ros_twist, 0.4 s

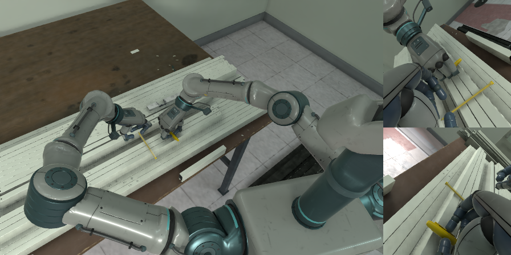R 529 164 81, 1 -1 -100, -44 90 -1, 0, tips 17 31 104, 20 55 103, 6 34 82, -8 30 74, -17 31 65. L 507 292 147, 0 -1 -100, -34 94 -1, 7, tips 17 -29 104, 18 -66 105, 6 -36 87, -9 -31 78, -19 -32 71. Camera -87 322 950, 58 -22 -78, -24 -97 9

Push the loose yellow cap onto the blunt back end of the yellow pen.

right_twist: {linear: {x: -0.094, y: -0.006, z: 0.046}, angular: {x: 0.17, y: -0.04, z: 0.00}}
right_gripper: {position: 0.000}
right_thumb: {thumb_x: 0.000, thumb_y: 0.000, thumb_z: 0.000}
right_index: {index_x: 0.000, index_y: 0.000, index_z: 0.000}
right_middle: {middle_x: 0.000, middle_y: 0.000, middle_z: -0.009}
right_ring: {ring_x: 0.000, ring_y: -0.001, ring_z: -0.007}
right_little: {little_x: 0.001, little_y: 0.000, little_z: -0.004}
left_twist: {linear: {x: 0.000, y: 0.000, z: 0.000}, angular: {x: 0.00, y: 0.00, z: 0.00}}
left_gripper: {position: 0.008}
left_thumb: {thumb_x: 0.000, thumb_y: 0.000, thumb_z: 0.000}
left_index: {index_x: 0.000, index_y: 0.000, index_z: 0.000}
left_middle: {middle_x: 0.000, middle_y: 0.000, middle_z: 0.000}
left_ring: {ring_x: 0.000, ring_y: 0.000, ring_z: 0.000}
left_little: {little_x: 0.000, little_y: 0.000, little_z: 0.000}
